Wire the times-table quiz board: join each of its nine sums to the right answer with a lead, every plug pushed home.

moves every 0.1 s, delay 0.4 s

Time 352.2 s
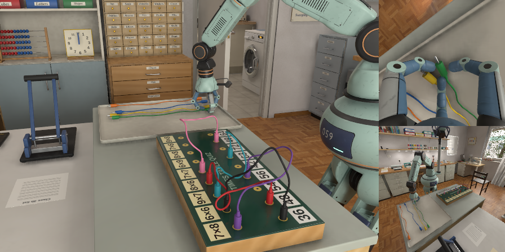C522 R523609561509600502429508430027t500478632i519511632m481510632e567484524

Rt500498500
Ri501500500m504498501
Rm504498500
Rt500501500i499500500m500501500
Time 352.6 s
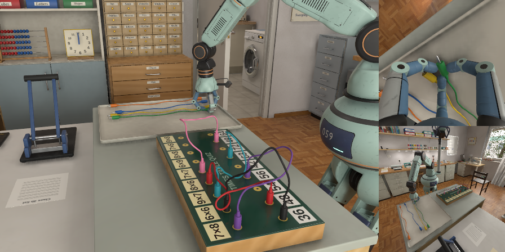C522 R522609560509600502429508430018t500483633i515509633m485509632e567484524

Rt500503499i496498498m502499498
R501501500t500504499i495498498m502499498
R500499500
R500497500i496498498
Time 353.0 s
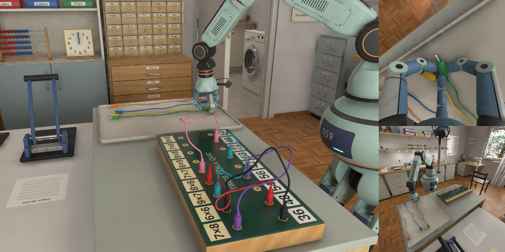C522 R522609560509600502429508430017t500481633i516509633m489506632e567484524

R500494500t500502499m503499499
R500490500i496497498
R501485500500500502500
R501481500499500505500
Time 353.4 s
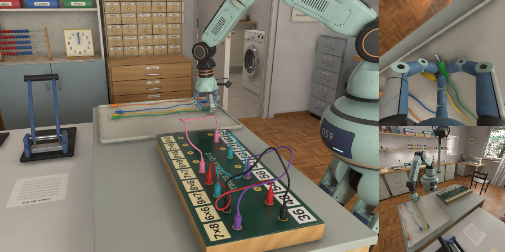C522 R523609560509600502429508430015t500484632i515509633m488506632e568484524

R501478501498500506500
R501480500498500506500m503499498
R500488500
R500496500
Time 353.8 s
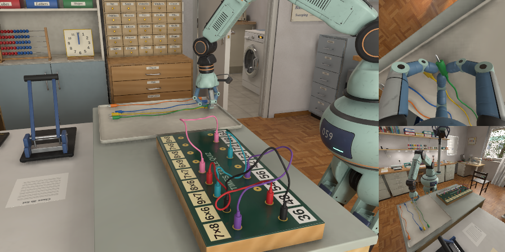C522 R523605560508600502429507430014t500484632i515508633m489506632e569481524

hold
hold
R495494498
R489487494
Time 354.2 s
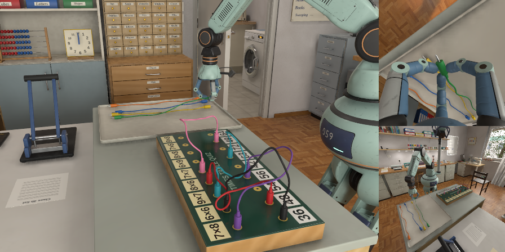C522 R523597560500600500428500430014t500484632i515508633m489505632e574474523

R481478489500499500500
R473469484500498500500
R466459480500498500500
R460453477500497500500
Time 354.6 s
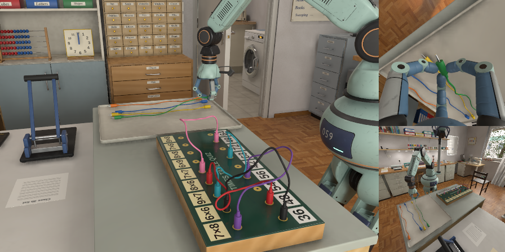C522 R521595560500600500428500430014t500484632i515508633m489505632e574474522

R457450476500497500500
R457450476500498500500
R457450475500498500500
R456449475500497501500
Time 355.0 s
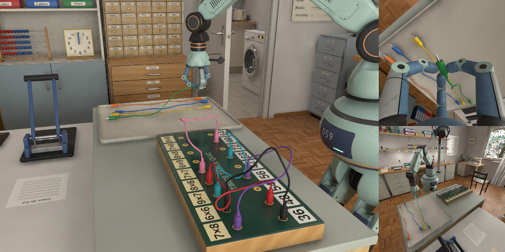C522 R509580552500600500430500428014t500484632i515508633m489505632e573471517

R457450474501497504500
R459453471502497508500
R462458463502497512500
R465463454502497513500
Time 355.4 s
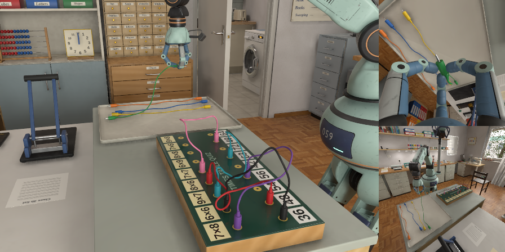C522 R490558541500600501433501425014t500484632i515508633m489505632e569472510

R471473444501497511500
R477484437500497508500
R484490433499497505500
R491494431498496503500
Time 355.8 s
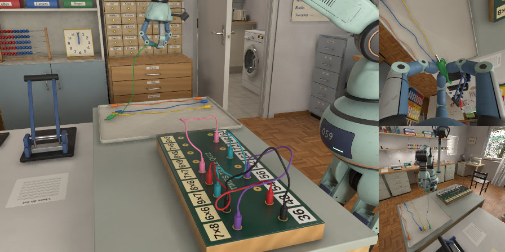C522 R472538526487599503437494422014t500484632i515508633m489505632e565476503

R498497432497497500500
R504498433497497498500
R509499435498497497500
R513499436498497496500t500502499i495498497m503500499
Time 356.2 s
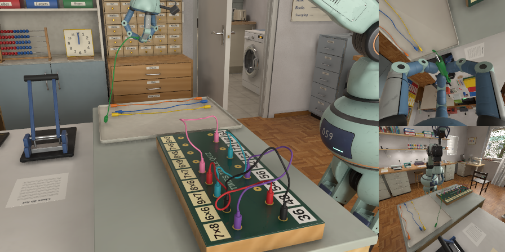C522 R463531498477597503442488420014t500484632i515508633m489505632e564473491

R515500436498497496500
R515500436498497497500
R516500437499497498500
R516501436499497499500
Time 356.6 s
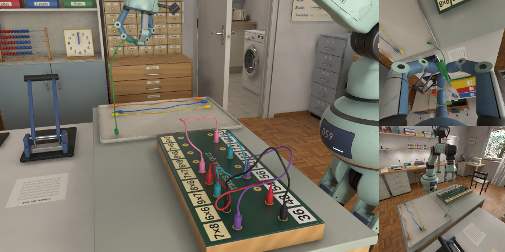C522 R466530469480598499445488417014t500484632i515508633m489505632e565471479

R514512441499498498500
R512526450499498497500
R507545469500498494500
R502559489501499493500
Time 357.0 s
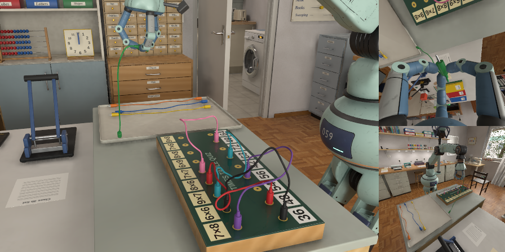C522 R474530441484599497448489415014t500485632i514509633m488506632e567471467

R499567499502500492500
R500567501503500492500
R500566500502500495500
R501565500
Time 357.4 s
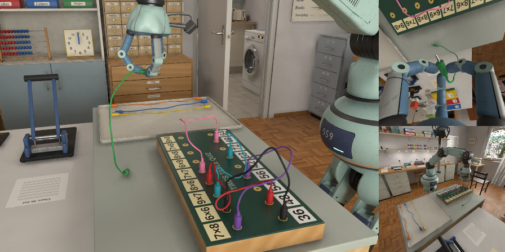C522 R479545423491600497450493414014t500485632i514509633m488506632e566477457

R501561501
R501555501
R500545500
R500535500
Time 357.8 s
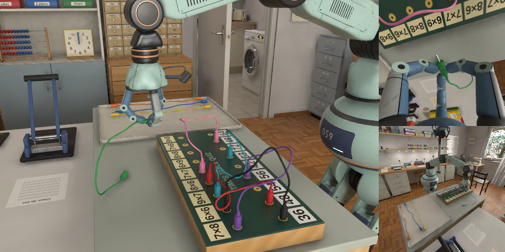C522 R479574423500600500449500414014t500485632i514509633m489506632e559492454

R500526500
R500519500
R499510500
hold
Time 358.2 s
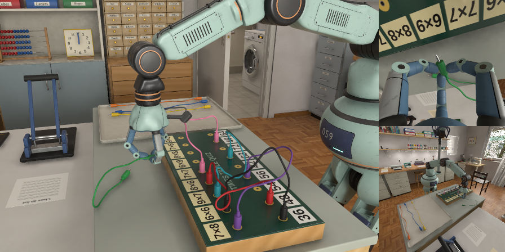C522 R479597423500600500449500414014t500485632i514509633m489506632e556502453

hold
hold
Ri496496497m504500498
hold
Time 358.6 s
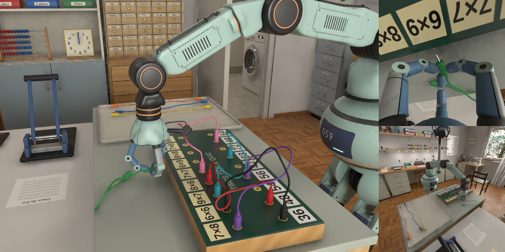C522 R479604423500600500449500414014t500485632i514509633m489506632e555508452

hold
hold
hold
R505502501
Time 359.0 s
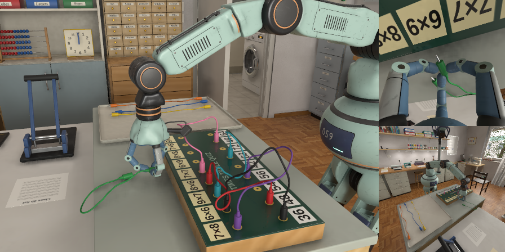C522 R479604423500600500449500414014t500485632i515508633m489506632e555508452

R509503502t500503498i493496495m505499497
R509502502t500504498i492496495m506498497
R507500501
R504497501
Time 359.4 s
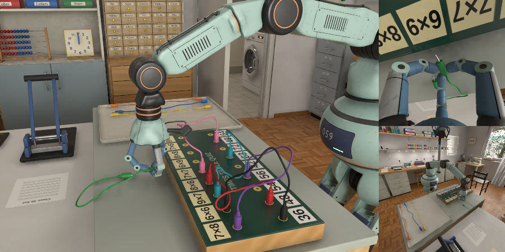C522 R479604423500600500449500414014t500485632i515508633m489506632e555508452

R503495500500500499500i492495495m506499497
R503493501
R504493501
R505493501
